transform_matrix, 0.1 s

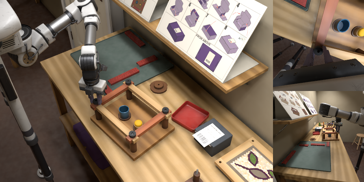R 425 -293 942, 1 -1 -100, 59 -80 1, 28. Base. Camera 49 -1279 2018, 37 61 -70, 83 -55 -4
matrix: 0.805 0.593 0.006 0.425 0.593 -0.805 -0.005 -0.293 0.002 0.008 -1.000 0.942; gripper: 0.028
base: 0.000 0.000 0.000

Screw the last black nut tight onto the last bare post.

matrix: 0.969 0.249 0.004 0.426 0.249 -0.969 -0.007 -0.293 0.002 0.008 -1.000 0.942; gripper: 0.016
